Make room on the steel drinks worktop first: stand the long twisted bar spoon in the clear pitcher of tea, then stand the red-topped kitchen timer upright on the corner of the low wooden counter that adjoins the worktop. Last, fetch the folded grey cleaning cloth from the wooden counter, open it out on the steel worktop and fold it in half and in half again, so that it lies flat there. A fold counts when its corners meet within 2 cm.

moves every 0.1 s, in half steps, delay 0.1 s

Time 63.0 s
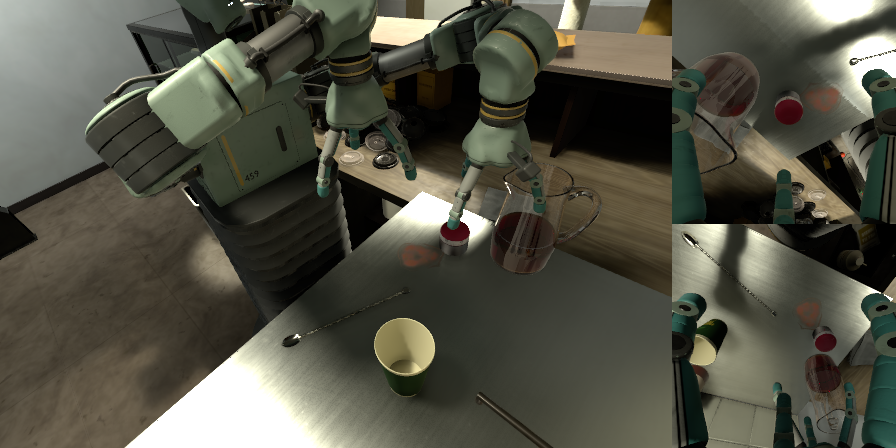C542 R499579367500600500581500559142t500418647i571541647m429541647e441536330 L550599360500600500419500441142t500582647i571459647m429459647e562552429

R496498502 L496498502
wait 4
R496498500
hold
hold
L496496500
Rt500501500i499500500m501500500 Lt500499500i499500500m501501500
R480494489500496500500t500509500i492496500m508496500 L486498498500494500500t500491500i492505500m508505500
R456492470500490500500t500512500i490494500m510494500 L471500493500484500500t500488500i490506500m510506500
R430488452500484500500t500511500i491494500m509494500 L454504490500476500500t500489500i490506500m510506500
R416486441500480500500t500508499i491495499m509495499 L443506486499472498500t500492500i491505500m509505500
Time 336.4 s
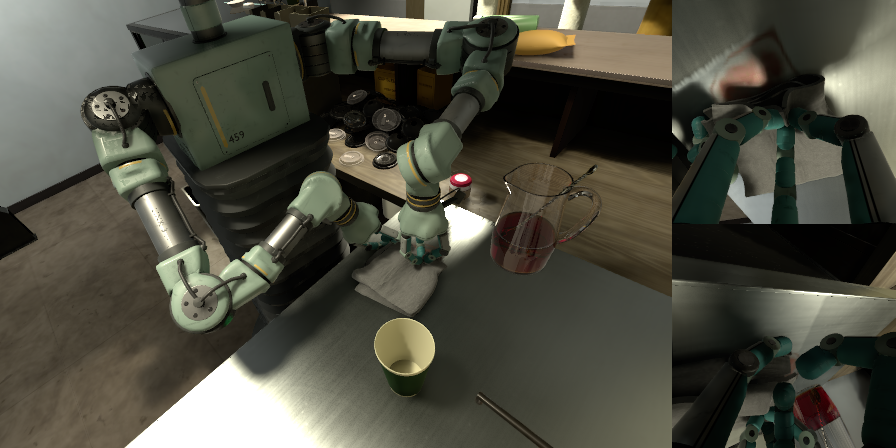C542 R507646385549585519574448543010t500500647i517510609m483510608e427608328 L524639366499600500585501447003t500513645i507497645m491497646e563557420

L488502503504500505500
L488504503504500505500
L489504505504500505500
L489504505502500505500
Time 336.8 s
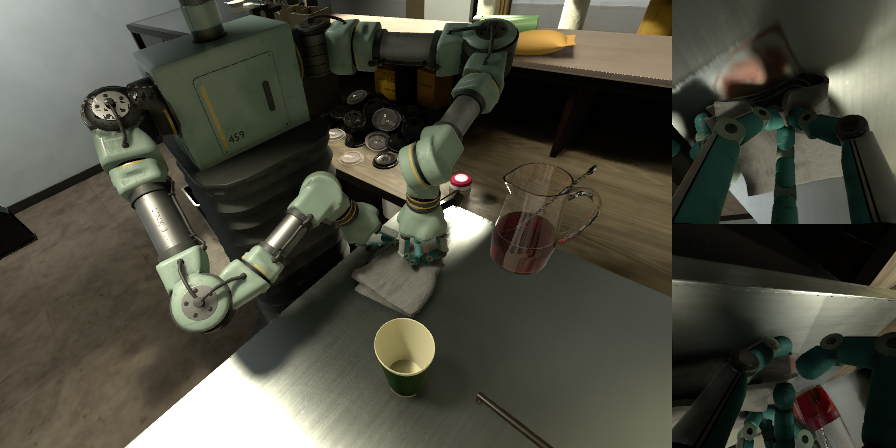C542 R507646385549585519574448543010t500500647i517510609m483510608e427608328 L523639366497600502585504447003t500513645i507497645m491497646e563558420

L489502505502500505500
L489502505502500505500
L490502502504500505500
L492502501
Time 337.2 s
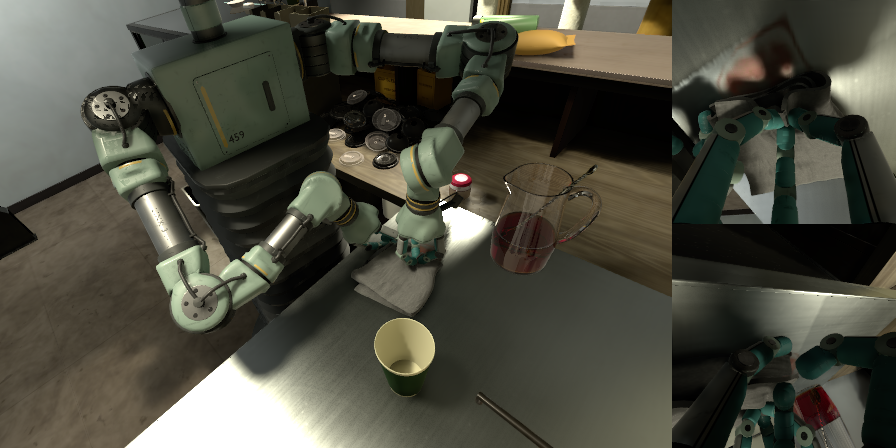C542 R507646386549585519574448543010t500500647i517510609m483510608e427608328 L521640367494600504585507447003t500513645i507497645m491497646e563560420

hold
hold
hold
L496500502500504500500
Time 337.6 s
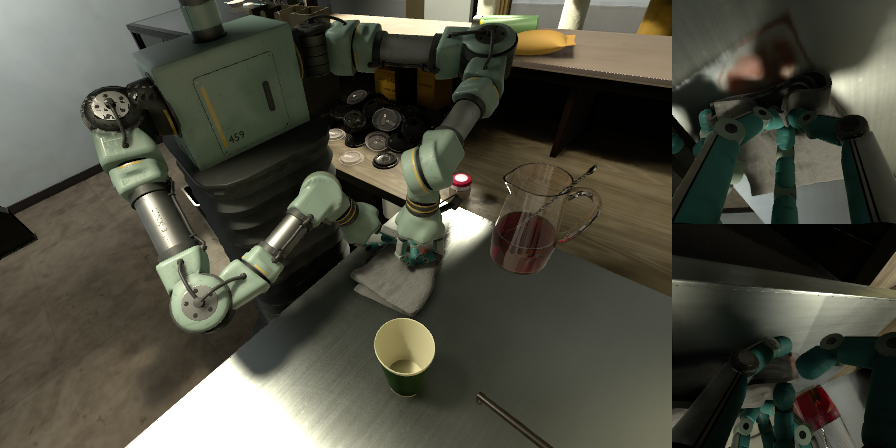C542 R507646385549585519574448543010t500500647i517510609m483510608e427608328 L521641367493600505585509447003t500513645i507497645m491497646e563560419

L496500500500508500500
L496502500498512501500
L497504499498512501500t500477485i469517473
Lt500486491i479511483m521510483
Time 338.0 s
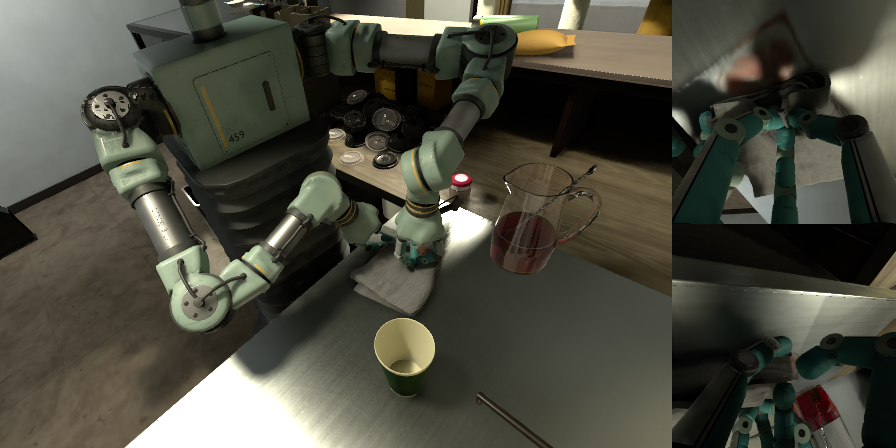C542 R507646386549585519574448543010t500500647i517510609m483510608e427608328 L521641367493600505582509443003t500513645i507497645m491497646e563560419

L498502501500506500500t500503499i500499497m501498496
Lt500515501i517489501m486490500
Lt500517502i519488502m483488501
Lt500517502i520488502m482487502
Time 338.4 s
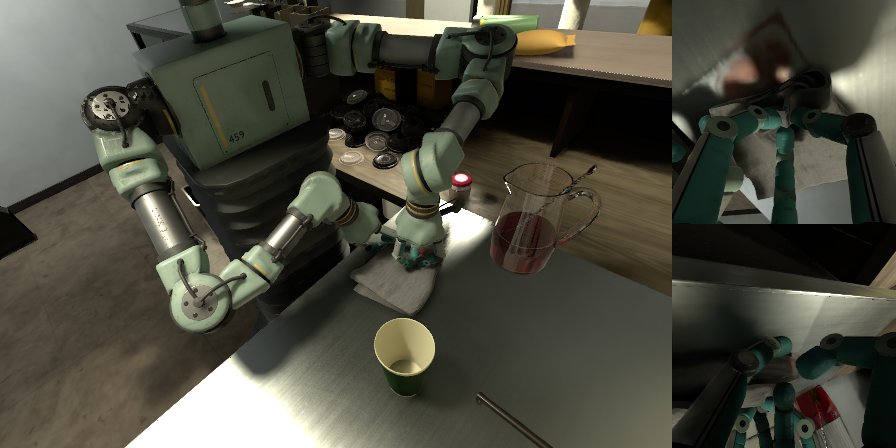C542 R507646386549585519574448543010t500500647i517510609m483510608e427608328 L521642367493600505580509441025t500523645i517491645m483491645e562560419

Lt500512502i512493501m491494501
Lt500509502i507495501m497498501
Lt500504501i501499500m500501500
Lt500492498i488506497m511507497
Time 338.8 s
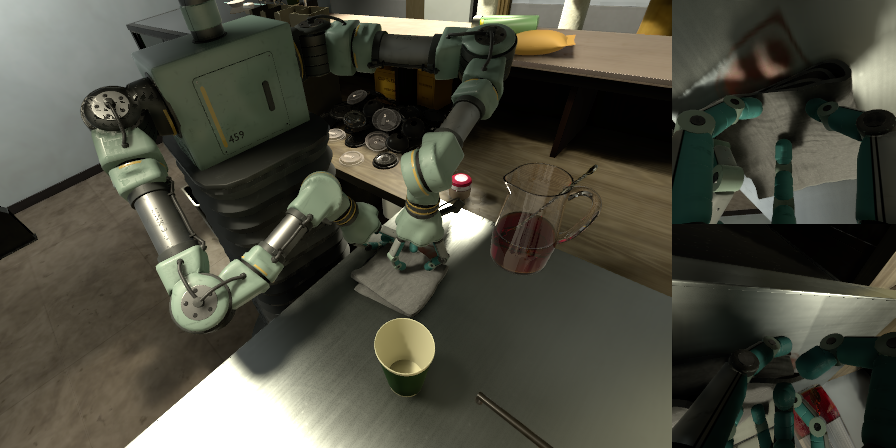C542 R507646386549585519574448543010t500500647i517510609m483510608e427608328 L521642367493600505580509441047t500532646i528484646m474485646e562560419

Lt500481494i476514490m522512490
Lt500475490i470517484m528516484
Lt500483493i480512489m519511490
Lt500495500i496503500m504502500
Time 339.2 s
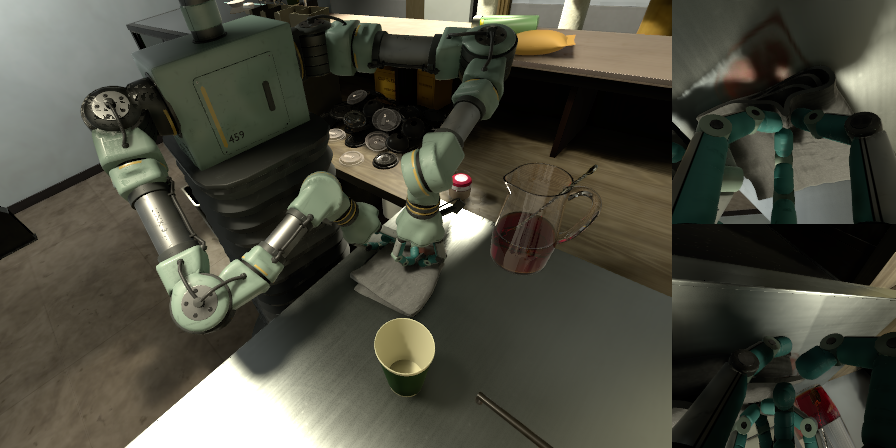C542 R507646385549585519574448543010t500500647i517510609m483510608e427608328 L521642367493600505580509441005t500514640i507496638m492496638e562560419

Lt500501502i501499503m499499503
Lt500502503i503498504m497498504
Li503498503m497498503
Lt500501502i503498503m496498503
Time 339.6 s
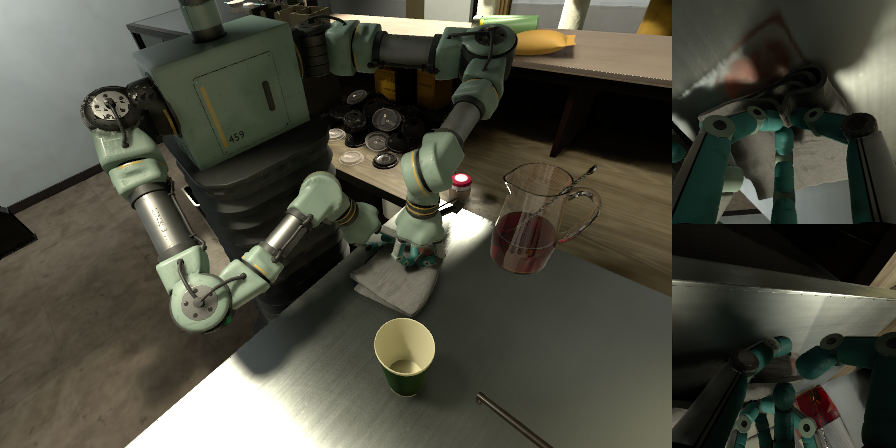C542 R507646386549585519574448543010t500500647i517510609m483510608e427608328 L521642367493600505580509441009t500516644i510495642m490495642e562560419

L498496501t500501502i503498503m497498503
L500488500t500502501i503498502m497498502
L502480499t500502501i503498502
L504474498m498499501
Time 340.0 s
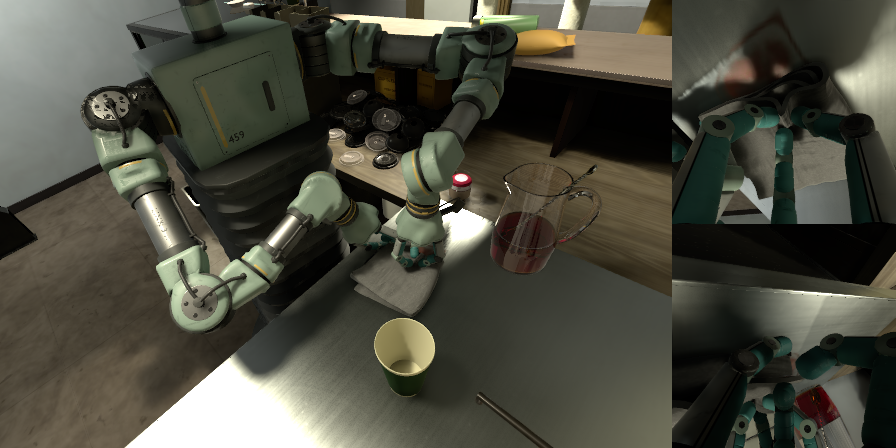C542 R507646385549585519574448543010t500500647i517510609m483510608e427608328 L521641367493600505580509441015t500517645i513493645m487493645e563559419

L506470499t500501501e503474501
L508470503500498500500t500505501i506496501m494496501e504474509
L512470508498494501500t500511501i511493501m489493501e507480515
L518470520495484504500i511494501
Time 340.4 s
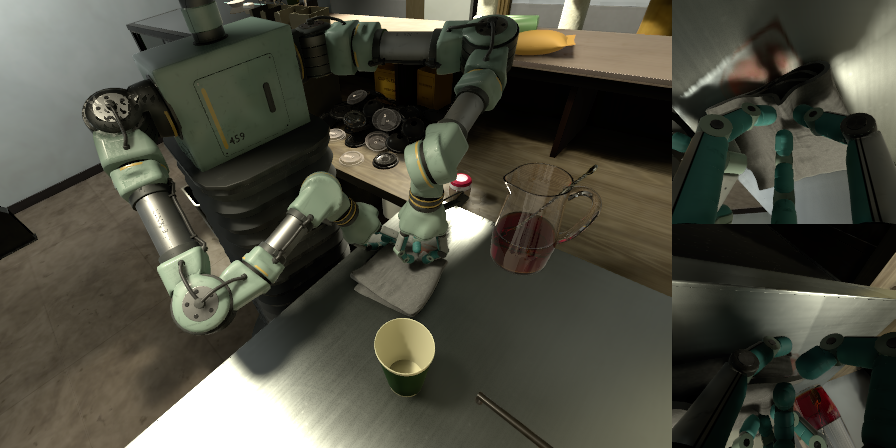C542 R507646385549585519574448543010t500500647i517510609m483510608e427608328 L523637367493600505581509442026t500522646i518490646m482490646e563556420

L527472532494472507500m493496501
L533478544493464508500t500503500
L537480549492460510500
L537480549489460509500
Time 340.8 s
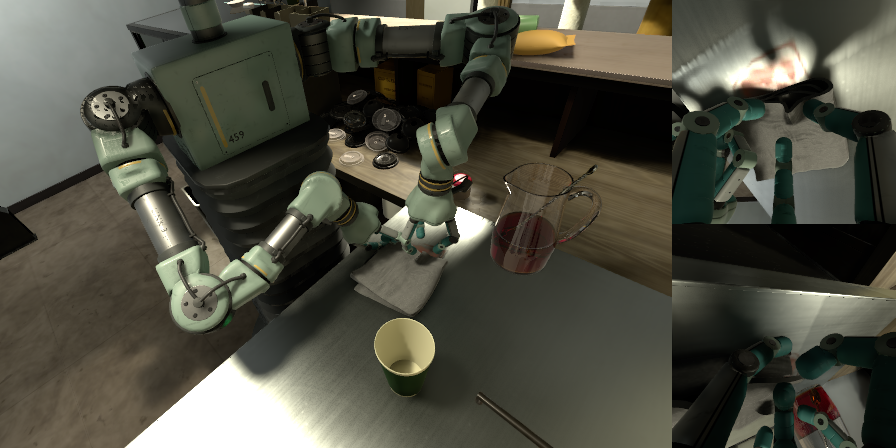C542 R507646386549585519574448543010t500500647i517510609m483510608e427608328 L528633372488599499589510455042t500529647i525486647m475486647e567555432

L535480548492462510500
L525484535494472507500
hold
hold
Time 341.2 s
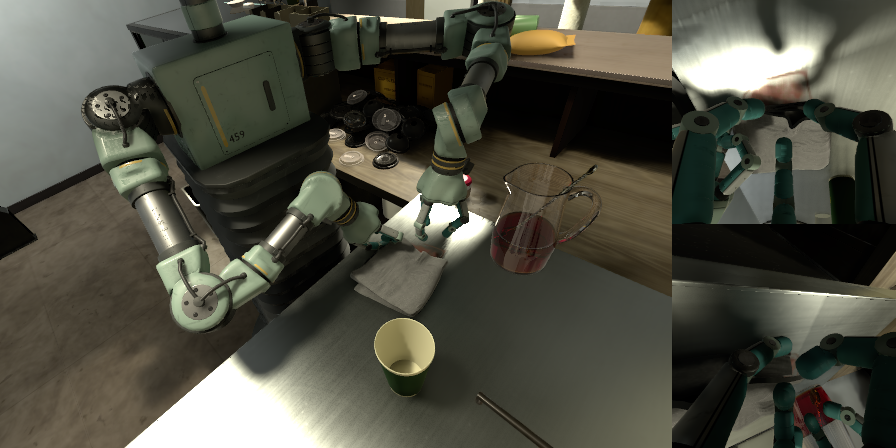C542 R507646386549585519574448543010t500500647i517510609m483510608e427608328 L533631378485599493595513471042t500529647i525486647m475486647e570556444

hold
hold
hold
R495496504
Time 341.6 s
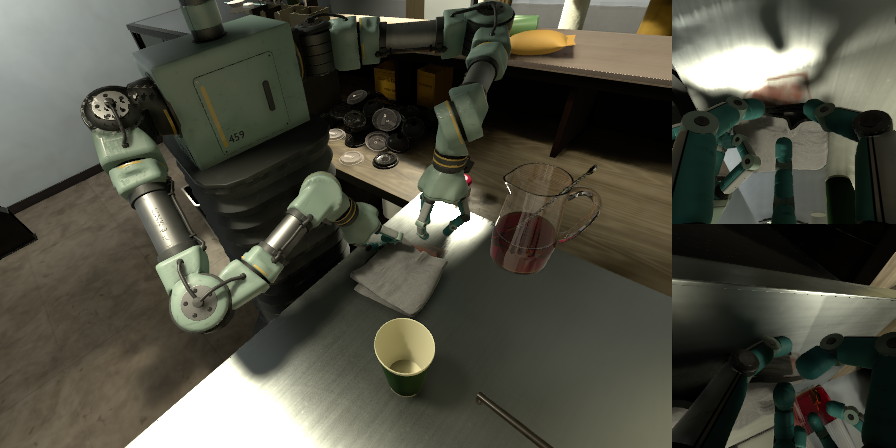C542 R507646385549585519574448543010t500500647i517510609m483510608e427608328 L533631378484599493595513471042t500529647i525486647m475486647e570556445

R492494506500498500500
R490492507
R487492506
R486492504
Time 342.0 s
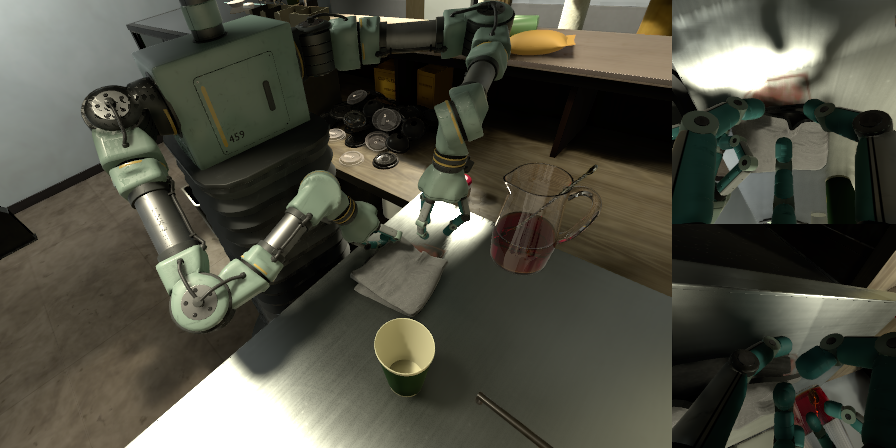C542 R506645386549585519574448544010t500500647i517510609m483510608e427608328 L533631378484599493595513471042t500529647i525486647m475486647e570556445

R484492503
R478486499
R472482497501498502500
R465478491501500502500
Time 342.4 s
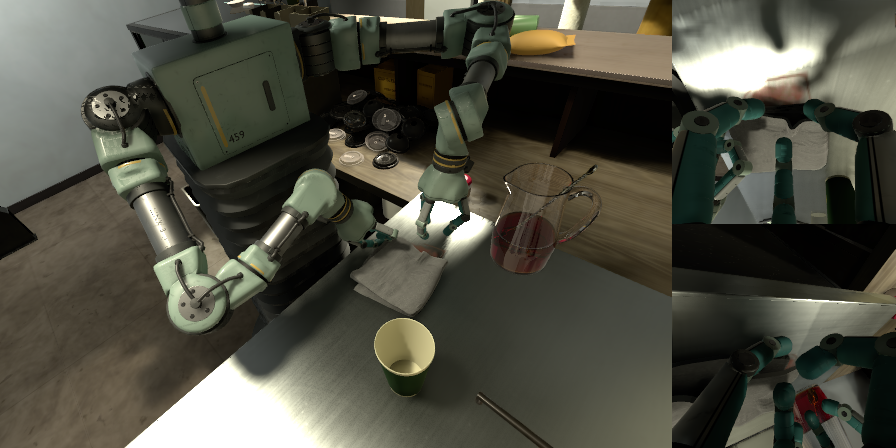C542 R503644386548585519574448544010t500500647i517510609m483510608e425607327 L533631378484599493595513471042t500529647i525486647m475486647e570556445

R460478485
R447478471502502504500
R436478454505502506500
R428476442509502509500
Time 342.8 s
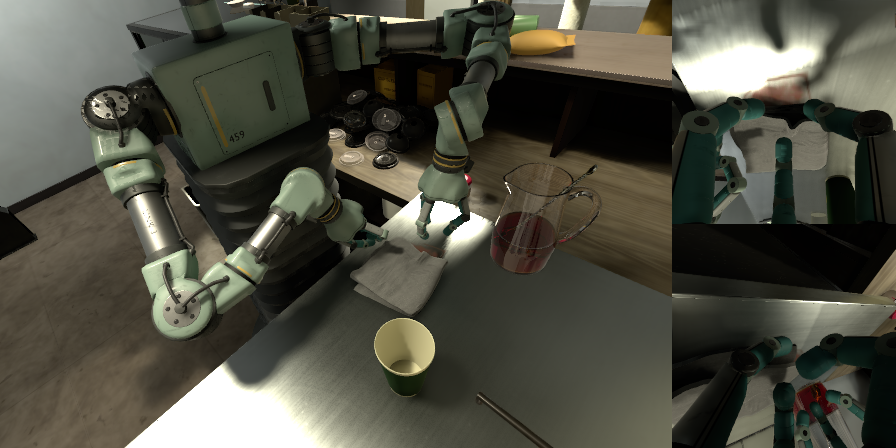C542 R496641383547586520575449543010t500500647i517510609m483510608e420605323 L533631378484599493595513471042t500529647i525486647m475486647e570556445

R424476433509502511500
R423478431510502513500
R423478431510502513500
R423478431510502513500
